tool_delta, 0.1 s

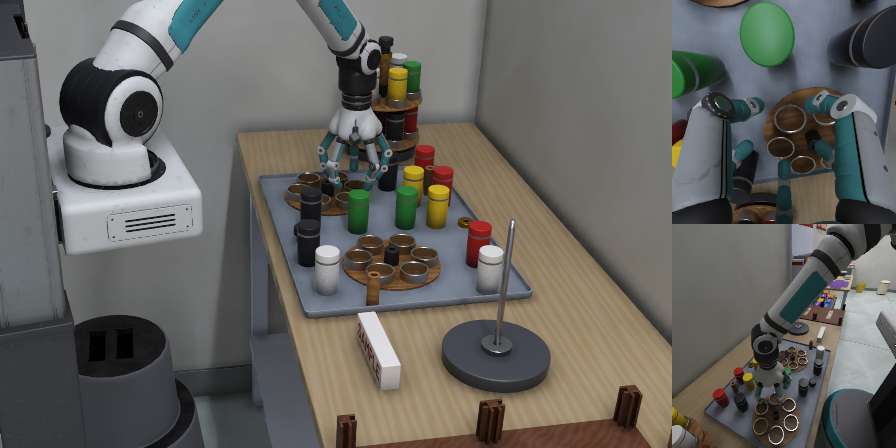R 60 796 1761, 0 100 0, -56 0 83, 83, tips 0 -50 147, 48 -15 147, 29 40 147, -29 40 147, -47 -15 147. Base. Camera 873, 1 46 89, 100 -3 0

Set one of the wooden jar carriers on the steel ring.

R500499532499500501499t500501500i499500500m500499500r500499500l501501500 B500500500
